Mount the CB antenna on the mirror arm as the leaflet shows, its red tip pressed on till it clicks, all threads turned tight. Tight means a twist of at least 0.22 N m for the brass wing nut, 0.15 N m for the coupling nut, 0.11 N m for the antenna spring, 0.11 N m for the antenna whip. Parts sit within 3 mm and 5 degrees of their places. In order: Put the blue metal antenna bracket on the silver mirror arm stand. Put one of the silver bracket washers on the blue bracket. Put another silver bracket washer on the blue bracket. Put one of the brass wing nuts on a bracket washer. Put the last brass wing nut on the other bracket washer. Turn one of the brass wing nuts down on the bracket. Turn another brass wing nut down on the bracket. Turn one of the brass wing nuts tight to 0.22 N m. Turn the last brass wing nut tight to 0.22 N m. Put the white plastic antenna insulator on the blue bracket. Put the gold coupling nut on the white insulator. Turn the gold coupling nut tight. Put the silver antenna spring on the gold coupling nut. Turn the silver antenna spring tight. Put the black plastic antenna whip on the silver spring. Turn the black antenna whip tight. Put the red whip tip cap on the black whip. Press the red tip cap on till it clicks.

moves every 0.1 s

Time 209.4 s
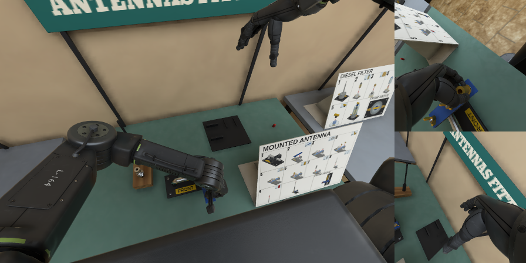C555 R536548339499600500438500578081t513490603i518589604m503590605r489590602l476588586e613527286 L513650282458591497410458491017t514476604i520448604m504445604r491465547l482465542e439579293 E486555

L499500494499573501500e505518492
L498500494500573501500e506521491
L497500495500573501500e507521490
L496500495500573501500e508524488
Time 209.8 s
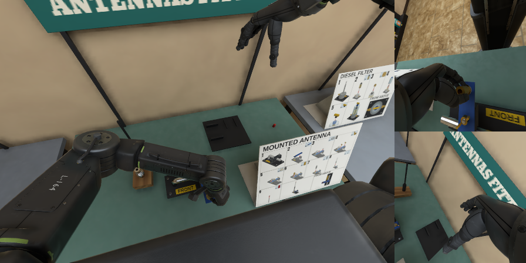C555 R536548339499600500438500578081t513490603i518589604m503590605r489590602l476588586e613527285 L513650281469591528432458560017t513476604i520448604m504445604r491464547l482465542e440586291 E486555

L495500496500573502500e510514493
L495500497500572502500e513498502
L495500497501564501500e514486509
L496500498501555501500e513481511
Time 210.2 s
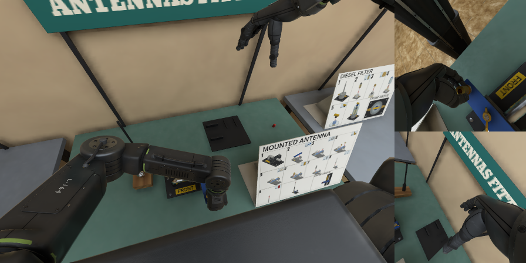C555 R536548339499600500438500578081t513490603i518589604m503590605r489590602l476588586e613527285 L512650281498591542495458591017t513476604i520448604m504445604r491464547l482465542e443587290 E486555

L496500498501548501500e512481511
L496500498501545501500e512481510
L496500499501544501500t498473488m501513494e511481509
L496500500501544501500
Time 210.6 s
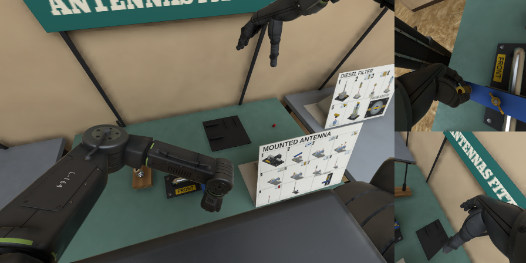C555 R536548339499600500438500578081t513490603i518589604m503590605r489590602l476588586e612527285 L512650281520591537542458581016t516476604i519448604m504446604r491464547l482465542e446581293 E486555

L496500500501544501500t495472488
L496500500502541500500
L497500500502530500500t492472488m501511495
hold
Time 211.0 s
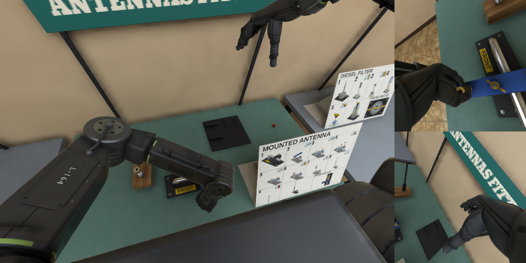C555 R536548339499600500438500578081t513490603i518589604m503590605r489590602l476588586e612527285 L511650281534591524573458555015t519475604i520448604m504446604r491464547l482465542e448577295 E486555

Lt489473488m501512495
hold
Lt488473488
hold
Lt493486496i499505499m500506498
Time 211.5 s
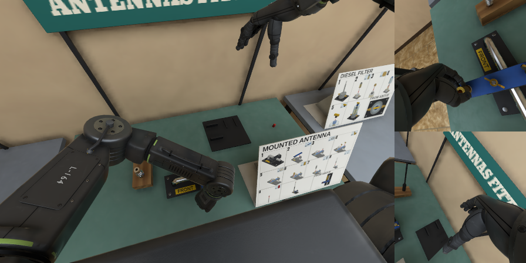C555 R536548339499600500438500578081t513490603i518589604m503590605r489590602l476588586e612527285 L511650281535591522576459551016t519475604i520448604m504446604r491464547l482465542e448576295 E486555

Lt501500500i500499500m500501500
Lt500501500m500499500
Lt500501500i500498500m500498500
Lt499501499i500497500m500497500
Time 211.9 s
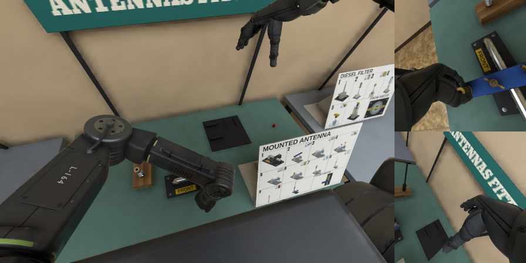C555 R536548339499600500437500578081t513490603i518589604m503590605r489590602l476588586e613527285 L511650281535591523576458550020t520478604i519447604m504445604r491464547l482465542e448576295 E486555

Lt499502499i500497500m500496500
Lt499502500i500497500m500498500
Lt499502500
Lt499501500
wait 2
Lt499500500r500501501l500501501
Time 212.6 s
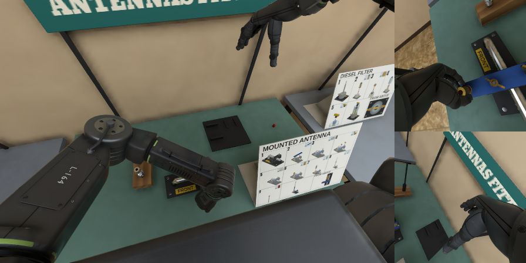C555 R536548339499600500438500578081t513490603i518589604m503590605r489590602l476588586e612527285 L511650281535591524576458550025t519481604i519443604m504443604r491464547l482465542e448576295 E486555

L500500498500487500500t496501501i500498501m501499501r500502503l501502502
L502501497500464500500t495501501i500497501m501498501r500501505l500501504
L503501496500442500500t495501501m501498501r500501504l501502504
L504501496500430500500l500501505
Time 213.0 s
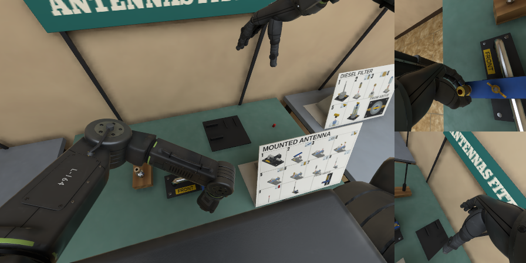C555 R536548339499600500438500578081t513490603i518589604m503590605r489590602l476588586e612527285 L512650281526591533557458570028t515482604i519441605m505441605r492466551l482467546e447579294 E486555

L503500497500438500500t498500500r500500502
L501500498500460500500m500499500r500500502
hold
Lr500500502l501500501
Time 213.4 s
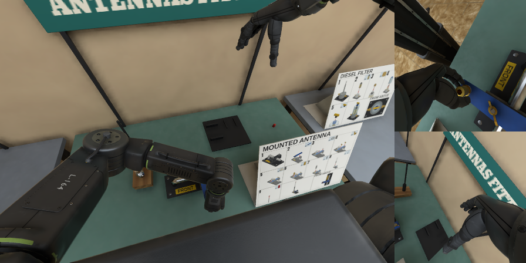C555 R536548339499600500438500578081t513490603i518589604m503590605r489590602l476588586e613527285 L512651281505591542512458590029t513482605i519441605m505440605r492466554l482467549e445584292 E486555

hold
Lr500500502
Lt500497500i500503500m500502500r500500501
L499500498500499499500t500495500i500505500m500508500
Lt500495500m500509500
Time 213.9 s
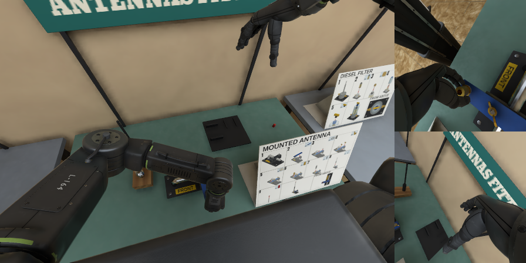C555 R536548339499600500438500578081t513490603i518589604m503590605r489590602l476588586e612527285 L512651281504591542511458590025t513480605i520443605m505442605r492466555l482468550e444584291 E486555

Lt500495500i500505500m500502500
L500500499501500500500t500499500
L500500500t501487496i500505498m500506497r500500499l500500499
Lt502476491i499509496m500512495r500500497l500500498
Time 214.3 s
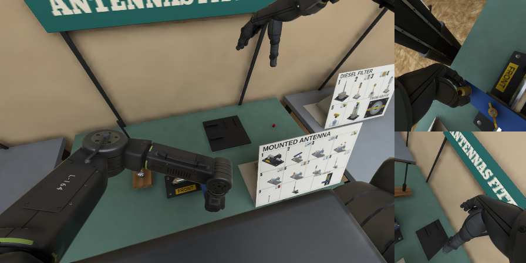C555 R536548339499600500438500578081t513490603i518589604m503590605r489590602l476588586e613527286 L512651281504591542510458590022t513479605i520447605m505443605r492466555l482468550e444585291 E486555

Lt503468487i498513495m499516493
L499500499500502500500t502477492i498510497m499513495l501500498
L498499499500512500500t502479493r500500498l501499498
L498500499501524500500t502476492i499511497m500514495r500500498
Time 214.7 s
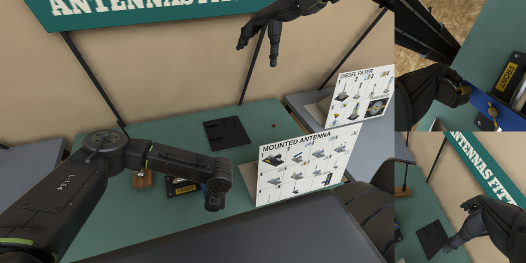C555 R536548339499600500438500578081t513490603i518589604m503590605r489590602l476588586e613527285 L512651281506591541514459590020t513477604i519446605m504443605r492466552l483467547e445584291 E486555

L497500499501533500500t502475491i499512496r500500498l500500498
L497500500502537500500t501472489i499514495m500515494r500500498l500500498
L497500500501538500500t500471488r500500498
L497500500501539500500m500515493r500500498l500500498
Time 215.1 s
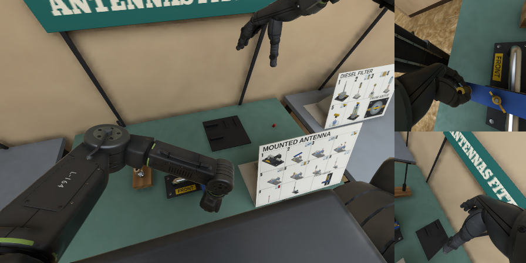C555 R536548339499600500438500578081t513490603i518589604m503590605r489590602l476588586e613527285 L512651281521591535547459578018t517476604i521448605m504445605r492466550l482467545e446581293 E486555

L497500501501539500500t497472488r500499498l500499498
L497500501501537500500
L498499500502526499500t493473489m501514494
hold
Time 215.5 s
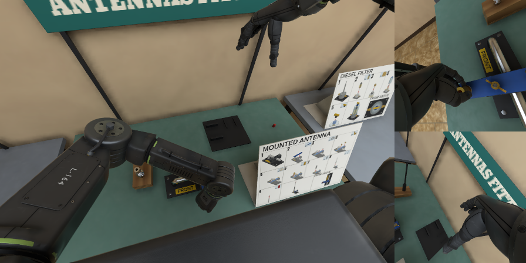C555 R536548339499600500438500578081t513490603i518589604m503590605r489590602l476588586e612527285 L511651281533591524574459554014t521474603i521447605m504448603r492465548l482466543e448577295 E486555

L499500498502506500500t490475489i497514495m501510496r500499499l500499499
hold
hold
L500500498t496475488i497512495r499499499
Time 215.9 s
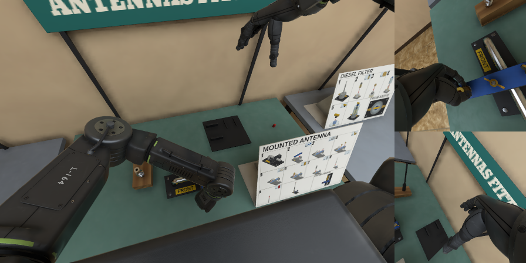C555 R536548339499600500438500578081t513490603i518589604m503590605r489590602l476588586e612527285 L511650281534591522576459550013t521473603i521448605m503448604r492464547l482465542e448577294 E486555

Lt496478491i498510496m501509496r499499500l500500501
Lt495491497i499502499m501501499r500501503
Lt493507501i500492500m501492501r500502507l501502504
Lt492512502i500489501m501489502r500501505l501502506
Lt491513501i499488501m502489502r500501503
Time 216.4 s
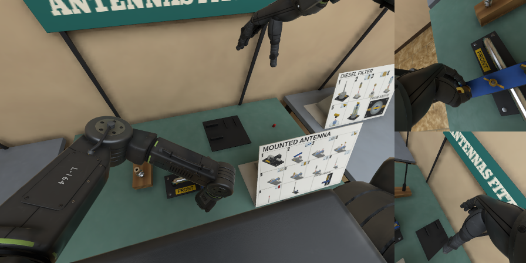C555 R536548339499600500438500578081t513490603i518589604m503590605r489590602l476588586e612527285 L511651281534591523577459549023t519478604i520442605m504444604r492466552l482467546e448577294 E486555

Lt491511500i499494500m501491502r500500502
Lt496504500m501497501
Lt499500500r500500502l500500501
Lm500501500l500500501
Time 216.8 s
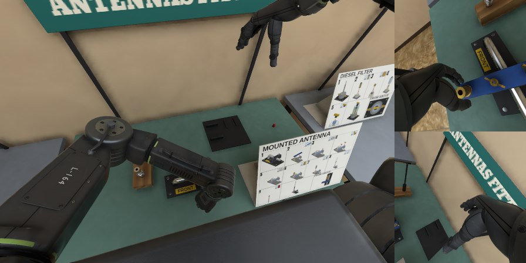C555 R536548339499600500438500578081t513490603i518589604m503590605r489590602l476588586e612527286 L511651281534591523576458549039t511487605i520436605m505435606r492466554l482467549e449577295 E486555

L499500499500499499500t501498500
Lr500500501
hold
L498489498500497500500e501488504
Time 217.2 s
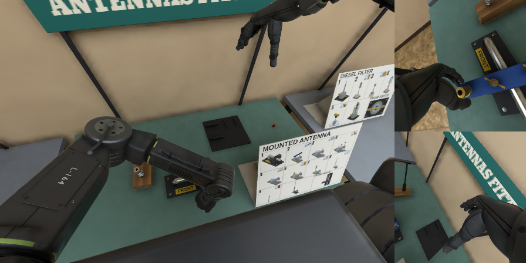C555 R536548339499600500438500578081t513490603i518589604m503590605r489590602l476588586e612527285 L511651281535591524576458550037t512485604i519436605m505436606r492466555l482467550e448577295 E486555

L495471498499493501500e500471509
L487460496498484502500e491465510
L473461492497473504500e475471507
L461472489496464504500e465476503
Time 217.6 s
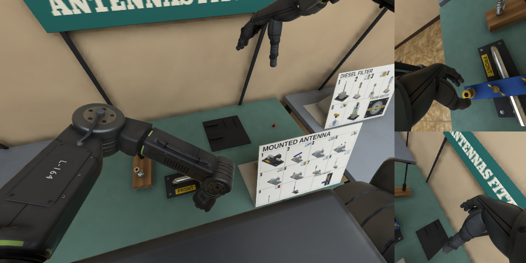C555 R536548339499600500438500578081t513490603i518589604m503590605r489590602l476588586e612527285 L507641280530592527568460561037t512485604i519436605m505436606r492466555l482467550e445568297 E486555

L454482488495459504500e461472501
L452490490494458504500e457470499
L453494493493457504500e453478494
L455496498492457503500e446488488
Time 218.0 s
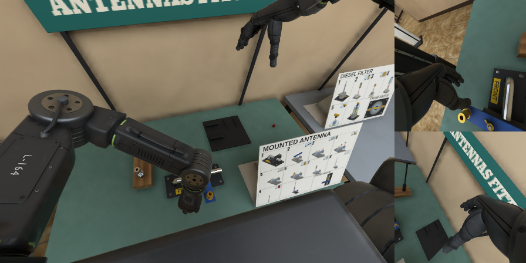C555 R536548339499600500437500578081t513490603i518589604m503590605r489590602l476588586e613527285 L493636278512594532535466587037t512485604i519436605m505436606r492466555l482467550e432559297 E486555

L456497502492457502500
L457498507493457500500
L458498511493457500500
L460498515493458499500
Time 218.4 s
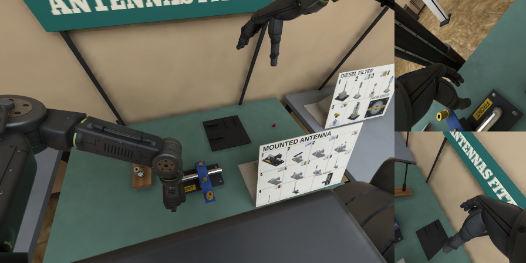C555 R536548339499600500438500578081t513490603i518589604m503590605r489590602l476588586e613527285 L478635280497597525489474596037t512485604i519436605m505436606r492466555l482467550e412558290 E486555

L462498518493458498500
L462498521494458497500
L463498523494458497500
L462498525495458496500
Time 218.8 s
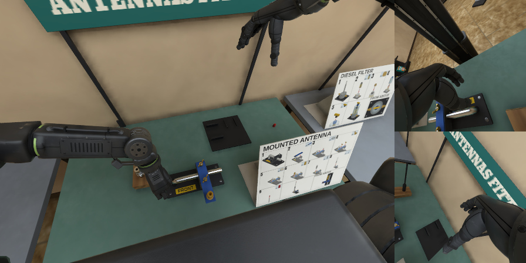C555 R536548339499600500437500578081t513490603i518589604m503590605r489590602l476588586e613527285 L466634286490598515445482582037t512485604i519436605m505436606r492466555l482467550e396558278 E486555

L463498526495458495500
L462499527496458495500
L461501528497458494500
L459503530498458494500
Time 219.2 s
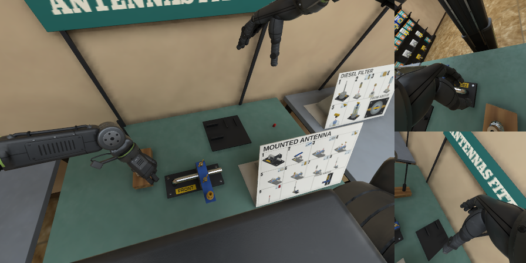C555 R536548339499600500437500578081t513490603i518589604m503590605r489590602l476588586e613527285 L454634295491600504413490547037t512485604i519436605m505436606r492466555l482467550e385560265 E486555

L458507531498458494500e481504466
L461515528499461494500e487507473
L469527522500468495500e493511482
L480529514501477497500e497513489
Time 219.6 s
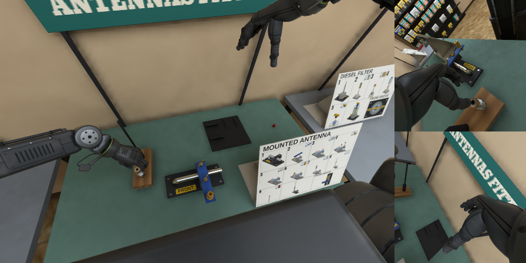C555 R536548339499600500437500578081t513490603i518589604m503590605r489590602l476588586e613527285 L442639305498600499400498505037t512485604i519436605m505436606r492466555l482467550e380562256 E486555

L490521506e500510496
Le500505498
L500502499501499500500
L501500499
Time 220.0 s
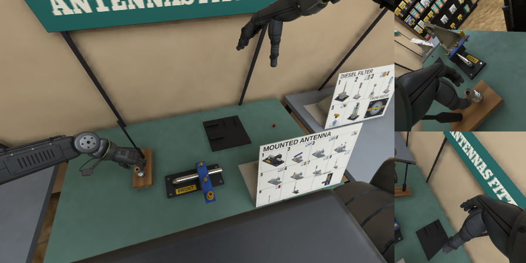C555 R536548339499600500438500578081t513490603i518589604m503590605r489590602l476588586e613527285 L439644306499600500400499494037t512485604i519436605m505436606r492466555l482467550e379565254 E486555

hold
L500501499
L500506499500500499500
L501512499
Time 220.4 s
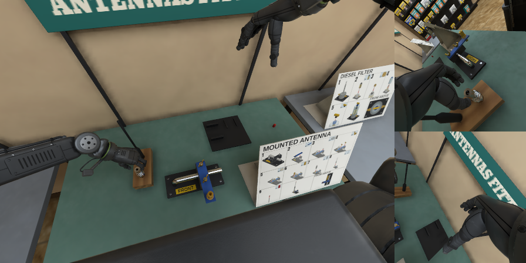C555 R536548339499600500438500578081t513490603i518589604m503590605r489590602l476588586e613527285 L439645307500600500400500494037t512485604i519436605m505436606r492466555l482467550e379565254 E486555

L501517499
L501517499
L500515499
L500510499
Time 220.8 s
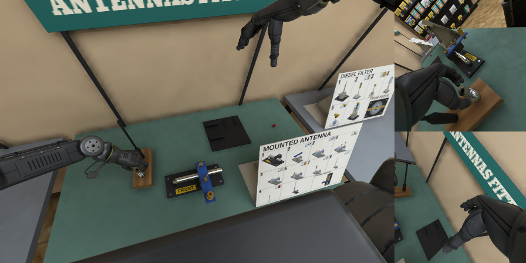C555 R536548339499600500438500578081t513490603i518589604m503590605r489590602l476588586e613527285 L439651307500600500400500494037t512485604i519436605m505436606r492466555l482467550e381568255 E486555

L500506499
hold
hold
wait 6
Lt500495500i500504500m500506499
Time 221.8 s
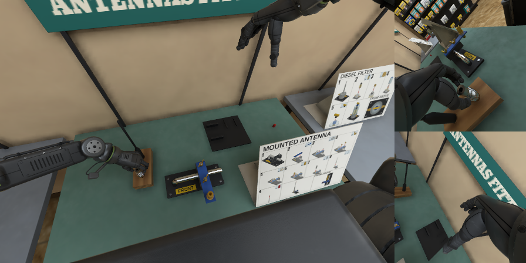C555 R536548339499600500438500578081t513490603i518589604m503590605r489590602l476588586e613527285 L439652307500600500400500494037t512485604i519436605m505436606r492466555l482467550e381569256 E486555

hold
Lt500495500i500504500m500505500
Lt500496500i500504500m500504500
Lt500496500i500504500m500504500
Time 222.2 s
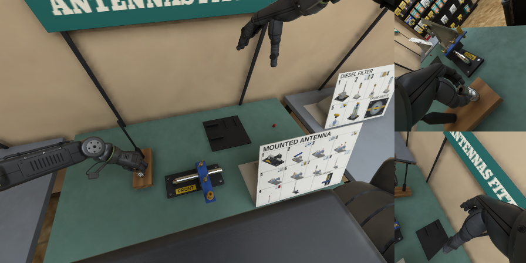C555 R536548339499600500438500578081t513490603i518589604m503590605r489590602l476588586e613527285 L439652307500600500400500494025t512480605i519441605m505443605r492466555l482467550e381569256 E486555

Lt500496500i500504500m500505500
Lt500495500i500504500m500505500
Li500504500m500504500
Lt500495500i500504500m500505500
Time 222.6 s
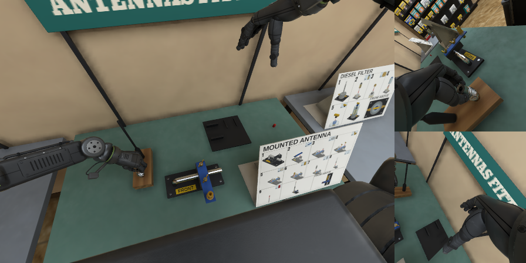C555 R536548339499600500438500578081t513490603i518589604m503590605r489590602l476588586e613527285 L439652307500600500400500494016t512476605i520446605m505448605r492466555l482467550e381569256 E486555

Lt500500499i500504500m501500500
Lt501495499i500501500m500502499
Lt501488496i500503498m500504497r500500498l500500499
Lt502481494i499506498m499508497l500500498
Lt502481493i499507497m499508496r500500497l501500498
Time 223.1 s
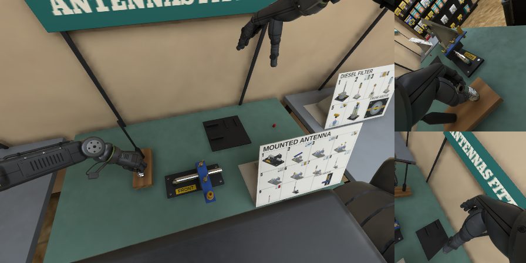C555 R536548339499600500438500578081t513490603i518589604m503590605r489590602l476588586e613527285 L439652307500600500400500494014t513474604i520446605m505448605r492466554l482467549e381569256 E486555

L501499499t502483494l501500498
Li499509498m500509496r500500498l501499498
Lt501484495i499509497r500500498l500500498
Lr500500498l500500498
